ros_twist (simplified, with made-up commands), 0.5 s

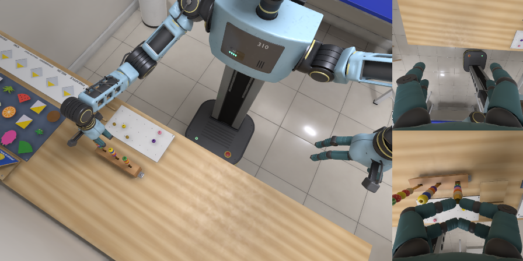R 570 -361 171, 0 0 -100, -12 -99 -1, 3, tips 19 -9 109, 19 10 109, -19 6 107, -19 -5 107. L 404 341 518, 0 0 -100, 0 -100 0, 112, tips 19 66 131, 19 -66 131, -19 -66 131, -19 66 131. Base. Camera 716 68 1078, -36 -12 -93, -47 88 6

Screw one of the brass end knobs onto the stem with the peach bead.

right_twist: {linear: {x: 0.026, y: 0.023, z: 0.000}, angular: {x: -0.01, y: 0.01, z: -2.05}}
right_gripper: {position: 0.000}
right_thumb: {thumb_x: 0.000, thumb_y: 0.000, thumb_z: 0.000}
right_index: {index_x: 0.000, index_y: 0.000, index_z: 0.000}
right_middle: {middle_x: 0.000, middle_y: 0.000, middle_z: 0.000}
right_ring: {ring_x: 0.000, ring_y: 0.000, ring_z: 0.000}
left_twist: {linear: {x: 0.000, y: 0.001, z: 0.000}, angular: {x: 0.00, y: 0.00, z: 0.00}}
left_gripper: {position: 0.112}
left_thumb: {thumb_x: 0.000, thumb_y: 0.000, thumb_z: 0.000}
left_index: {index_x: 0.000, index_y: 0.000, index_z: 0.000}
left_middle: {middle_x: 0.000, middle_y: 0.000, middle_z: 0.000}
left_ring: {ring_x: 0.000, ring_y: 0.000, ring_z: 0.000}
cmd_vel: {linear: {x: 0.000, y: 0.000}, angular: {z: 0.000}}
